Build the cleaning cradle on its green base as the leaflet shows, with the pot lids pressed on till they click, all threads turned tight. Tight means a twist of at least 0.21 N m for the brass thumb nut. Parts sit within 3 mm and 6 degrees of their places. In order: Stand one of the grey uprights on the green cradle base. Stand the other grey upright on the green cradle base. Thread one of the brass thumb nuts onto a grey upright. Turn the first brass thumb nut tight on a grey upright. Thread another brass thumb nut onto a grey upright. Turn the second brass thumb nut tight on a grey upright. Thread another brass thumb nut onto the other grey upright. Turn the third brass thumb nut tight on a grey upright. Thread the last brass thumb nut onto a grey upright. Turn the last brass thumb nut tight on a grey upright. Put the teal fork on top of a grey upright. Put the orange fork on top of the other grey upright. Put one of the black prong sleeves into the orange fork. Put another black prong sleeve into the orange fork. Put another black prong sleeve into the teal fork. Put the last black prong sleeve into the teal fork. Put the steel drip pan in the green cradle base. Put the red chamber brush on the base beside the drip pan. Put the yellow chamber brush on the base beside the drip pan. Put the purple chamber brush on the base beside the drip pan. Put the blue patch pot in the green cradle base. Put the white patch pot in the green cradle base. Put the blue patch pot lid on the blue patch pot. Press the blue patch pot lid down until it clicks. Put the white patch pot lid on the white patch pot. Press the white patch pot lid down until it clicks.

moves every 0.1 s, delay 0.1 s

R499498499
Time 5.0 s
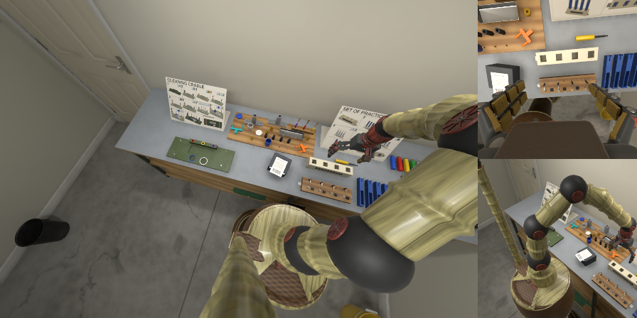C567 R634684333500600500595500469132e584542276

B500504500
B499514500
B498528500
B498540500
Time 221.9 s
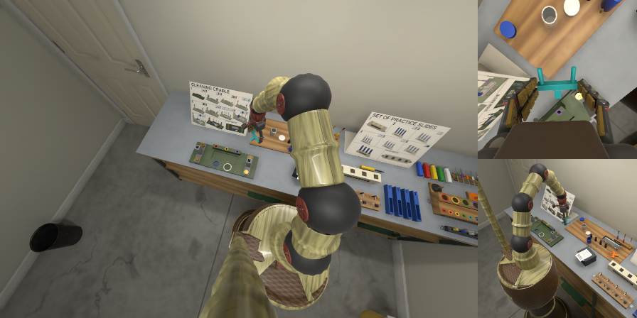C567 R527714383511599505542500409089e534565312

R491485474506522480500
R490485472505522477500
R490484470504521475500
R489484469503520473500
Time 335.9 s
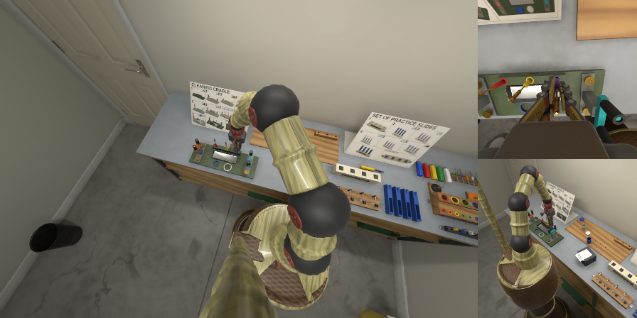C567 R499727369500600501596500473009e521572312

R501516499
R501514499
R501509498
hold
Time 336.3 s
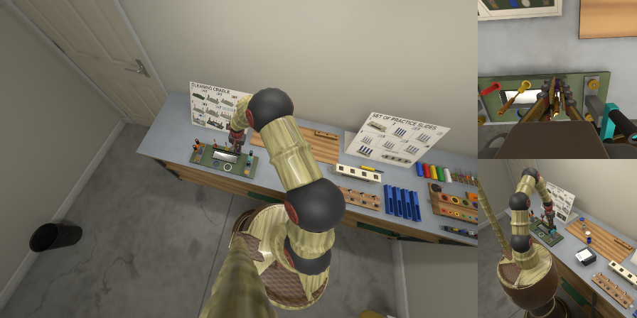C567 R500733369500600501596500473009e520576314

R501499498500500500504
hold
hold
hold
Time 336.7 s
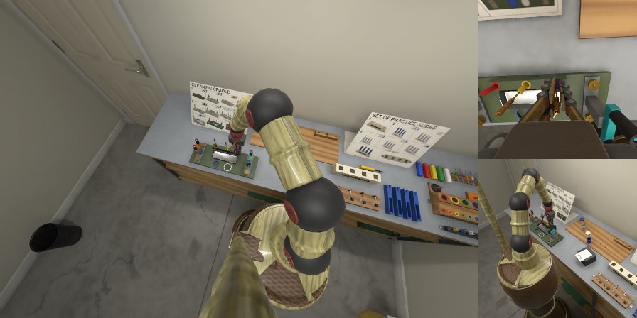C567 R499733369500600501596500473009e520576315

hold
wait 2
R501499499500500500517
hold
hold
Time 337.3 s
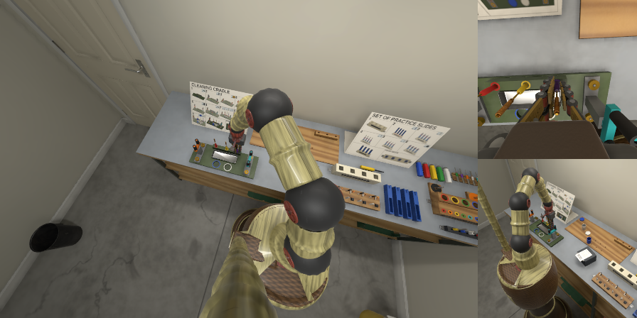C567 R500734369501600500596500473016e520576315

R500498498
hold
hold
R501487499
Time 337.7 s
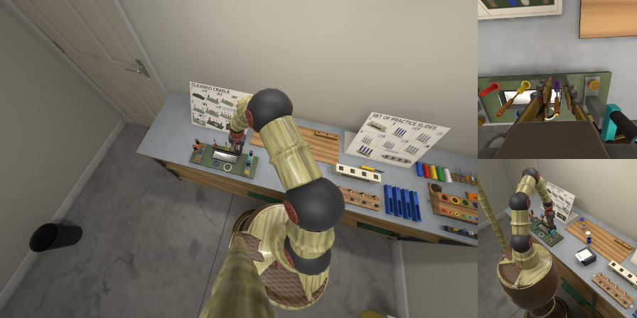C567 R499734369501600500596500473026e520576315

R501469499
R502449500
R504437499
R512437500
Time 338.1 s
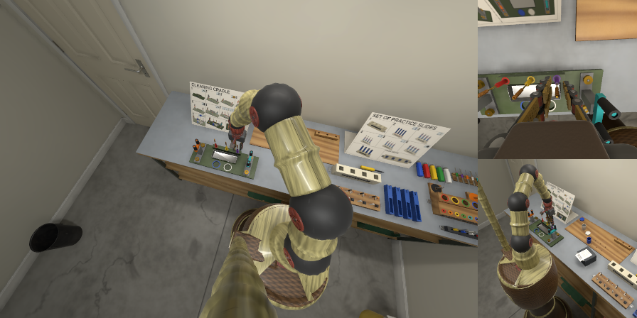C567 R500720369500600501596500473026e522569310

R524445501
R541460502499500500532
R556474504
R566488504
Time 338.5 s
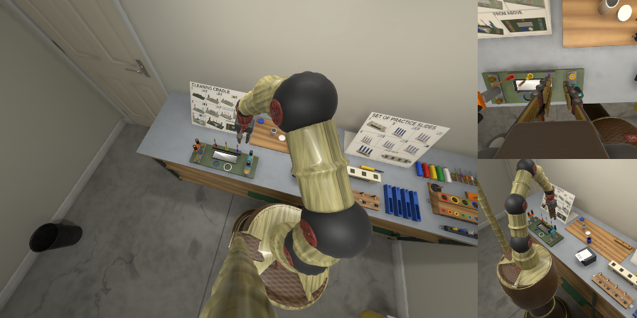C567 R515699370500600501596500473026e534553301

R569498504
R569504503
R568507503
R569507503
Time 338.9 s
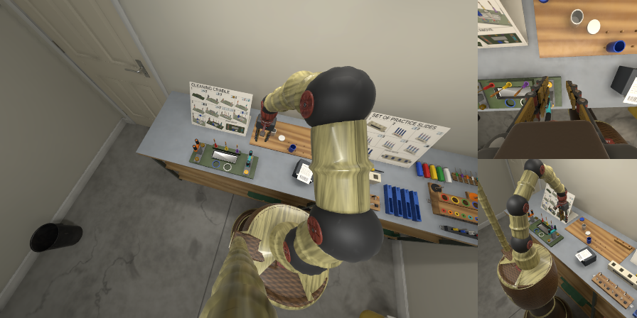C567 R538700372499600500596501473044e543553301

R569508503
R570509503
R569511503
R568516503
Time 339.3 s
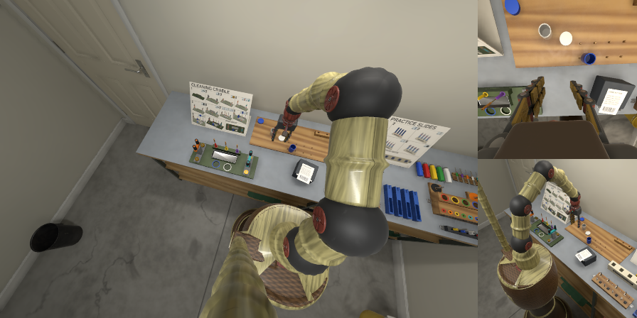C567 R566704374499600500596501473058e557555304

R565523504500500499500
R554531502
R539537501
R522536500
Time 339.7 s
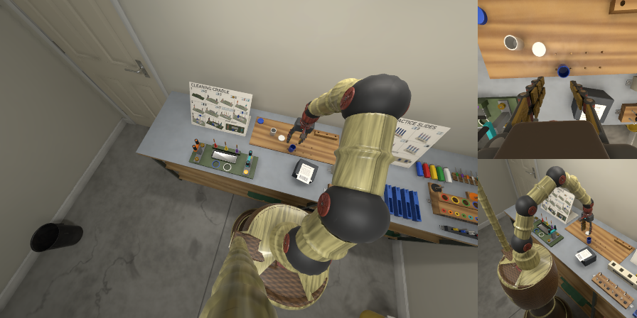C567 R589714375499600500596501473058e570563310

R510529499
R502516499
R500506498
hold
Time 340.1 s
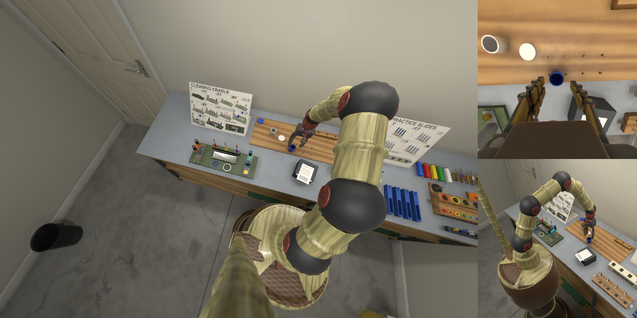C567 R593725375500600500596500473058e574571314

hold
hold
hold
R501500499
hold
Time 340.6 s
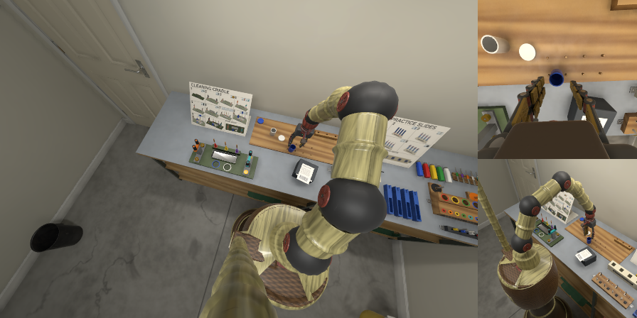C567 R593725375500600500596500473058e574572315

R500499498
hold
hold
R500511500
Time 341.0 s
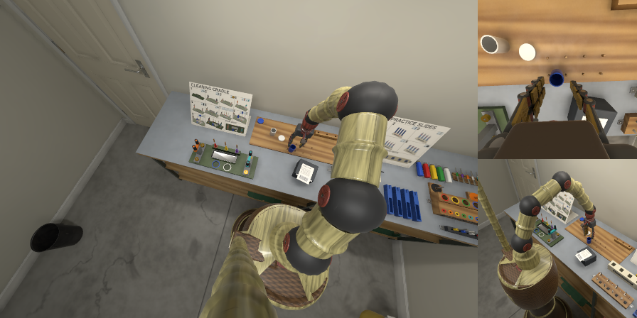C567 R593725375500600500596500473058e574572315

R500524501500500501475
R500531499
R501527500
R501516498
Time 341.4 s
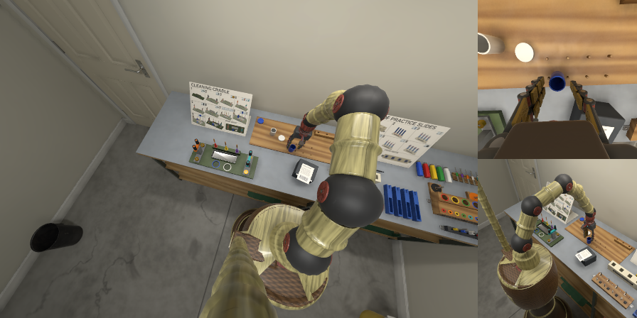C567 R593733376499600499596500473058e575578319

R501506498
hold
hold
R500498499
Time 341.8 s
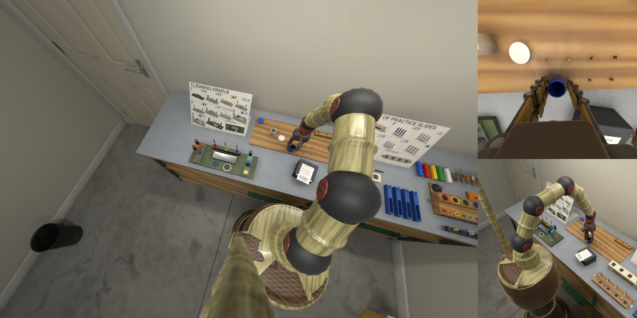C567 R593738376499600500596500473040e576581320

hold
hold
R501498499500500500493
hold
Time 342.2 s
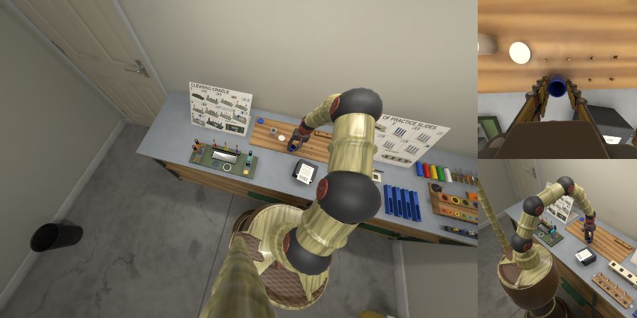C567 R593738376500600500596500473038e576581320

hold
hold
R500498498501500500504
hold
hold
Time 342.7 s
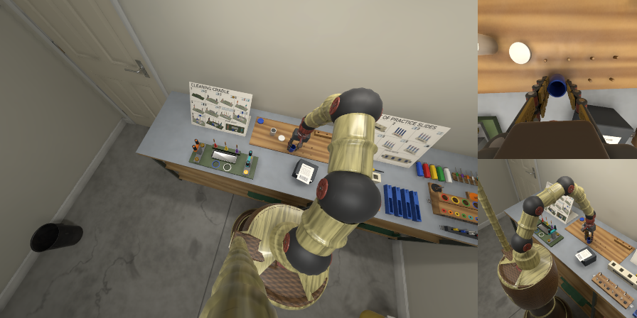C567 R593738376500600500596500473038e576581320

hold
hold
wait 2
R500480499
R497461499
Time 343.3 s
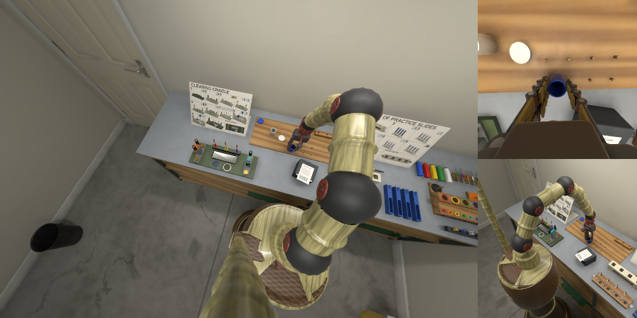C567 R593738376500600500596500473038e576581320

R487446500
R473447499
R458453501
R448462502
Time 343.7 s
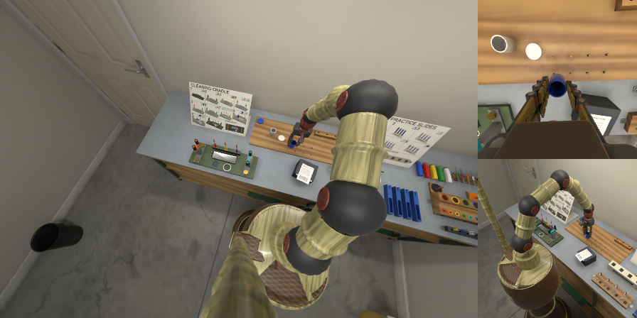C567 R585718376500600501596500473038e567565311

R441470502
R438475501
R436480498
R435484496
